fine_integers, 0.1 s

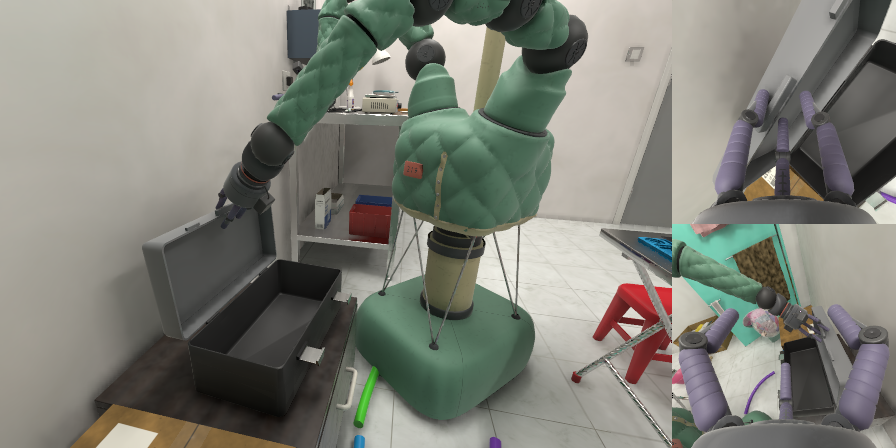R 449 -229 569, 75 65 -7, 65 -73 22, 102. L 665 -138 326, 20 -67 -71, -98 -13 -16, 42. Camera 846 590 572, -51 -78 -35, -84 54 2
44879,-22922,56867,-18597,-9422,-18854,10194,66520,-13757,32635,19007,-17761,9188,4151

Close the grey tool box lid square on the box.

44893,-22906,56869,-18605,-9436,-18862,10197,62891,-9485,32749,18493,-17635,9660,3811
